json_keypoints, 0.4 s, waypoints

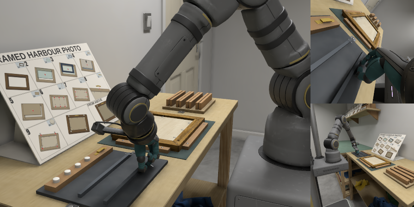R 365 145 12, 0 0 -100, -1 -100 0, 3, tips 15 28 91, 15 52 92, 5 37 62. Base. Camera 88 725 352, 39 -88 -27, -91 -40 0
{"arm": {"points": [364.9, 145.1, 132.0, 365.5, 156.3, 12.0, 365.3, 133.1, 12.0], "thumb": [14.9, 28.3, 90.7], "index": [15.2, 51.6, 91.6], "middle": [5.1, 36.6, 62.3]}, "base": [0.0, 0.0, 0.000]}

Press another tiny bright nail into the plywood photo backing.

{"arm": {"points": [364.4, 145.2, 125.1, 365.0, 156.7, 5.0, 364.9, 132.9, 5.1], "thumb": [14.3, 27.4, 89.9], "index": [15.1, 51.6, 91.6], "middle": [5.1, 36.7, 62.0]}, "base": [0.1, 0.2, 0.000]}
